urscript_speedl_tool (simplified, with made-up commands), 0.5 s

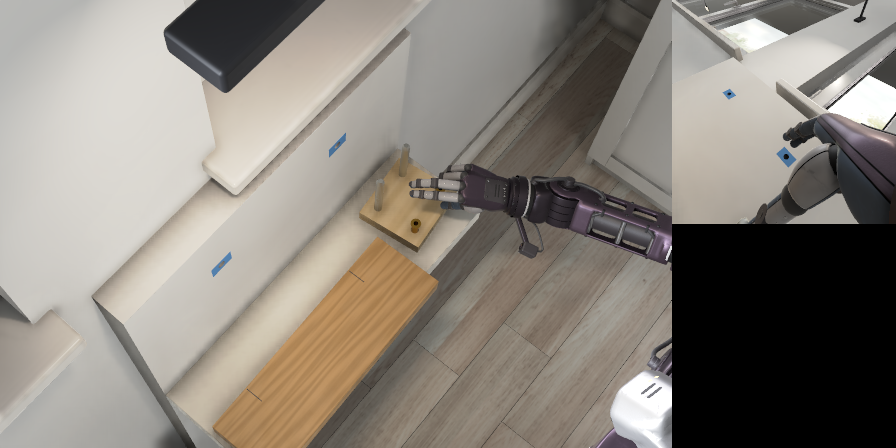R 151 1378 681, -83 51 23, -54 -83 -13, 81, tips 13 -11 103, 20 89 104, 5 90 105, -9 33 56, -18 32 51. Base. Camera 1569, 0 91 42, 100 0 0

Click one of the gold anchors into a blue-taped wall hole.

speedl(in_tool([-0.033, -0.092, -0.038, 0.25, 0.03, 0.42]), a=5)
rq_move(0)
set_thumb([0.000, 0.000, 0.000])
set_index([0.000, 0.000, 0.000])
set_middle([0.000, 0.000, 0.000])
set_ring([0.000, 0.000, 0.000])
set_little([0.000, 0.000, 0.000])
set_base([0.000, 0.000, 0.000])
